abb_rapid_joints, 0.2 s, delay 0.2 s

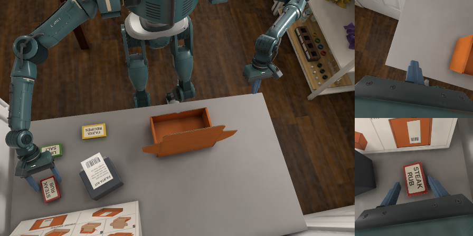R joints 56 64 -72 50 113 -37 -38, 577 -578 32, 63 9 -77, 12 -99 -1, 72. L joints 69 71 -74 125 65 -78 55, 437 287 144, 37 0 -93, 0 -100 0, 0. Torso joints 416. Base. Camera 814 -226 1035, -35 18 -92, 27 96 8
T_ROB_R: MoveAbsJ [56.1,64.3,-72.3,50.3,112.8,-36.6,-38.4], vmax, fine, tool0;
T_ROB_R: g_MoveTo 71.8;
T_ROB_L: MoveAbsJ [69.2,70.9,-73.6,125.2,64.7,-78.1,55.2], vmax, fine, tool0;
T_ROB_L: g_MoveTo 0.0;
Set_torso [416.1];
Set_base [0.0,0.0,0.0];

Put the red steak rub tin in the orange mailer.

T_ROB_R: MoveAbsJ [55.3,62.6,-71.6,47.9,113.5,-36.4,-40.2], vmax, fine, tool0;
Set_base [0.0,-0.1,0.0];
